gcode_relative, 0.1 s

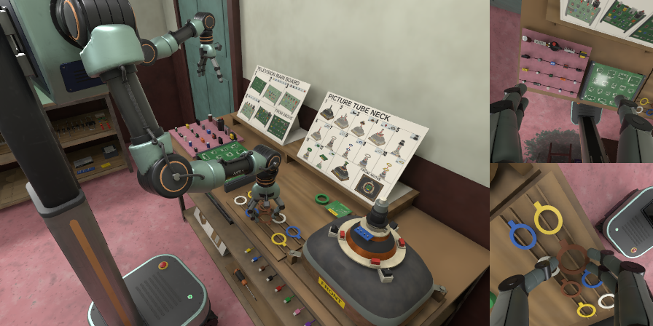R 375 -374 68, 0 0 -100, -74 67 0, 41, tips 0 -28 145, 12 31 147, -12 29 147. L 657 237 360, 0 0 -100, 0 -100 0, 126, tips 0 75 145, 12 -74 147, -12 -74 147. Base. Camera -139 -849 760, 56 61 -56, 72 -69 -4

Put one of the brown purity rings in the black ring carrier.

T1 G91 G1 X2.2 Y-13.4 Z18.6 A-0.1 B-0.1 C-5.9 S26.0
